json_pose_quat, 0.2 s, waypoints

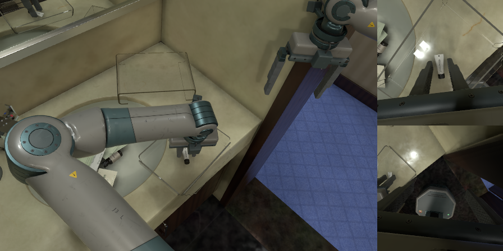R 602 22 1069, 0 0 -100, 0 -100 0, 128. L 536 282 821, 20 2 -98, 13 -99 0, 36. Camera 79 358 1614, 58 -8 -81, 1 -99 11
{"right": {"position": [0.602, 0.022, 1.069], "rotation": [0.001, 1.000, 0.000, -0.001], "gripper": 0.128}, "left": {"position": [0.536, 0.282, 0.821], "rotation": [0.006, -0.993, -0.064, -0.103], "gripper": 0.036}}

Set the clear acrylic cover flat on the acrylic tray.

{"right": {"position": [0.603, 0.023, 1.070], "rotation": [0.001, 1.000, 0.000, 0.000]}, "left": {"position": [0.537, 0.282, 0.822], "rotation": [0.007, -0.993, -0.064, -0.104]}}
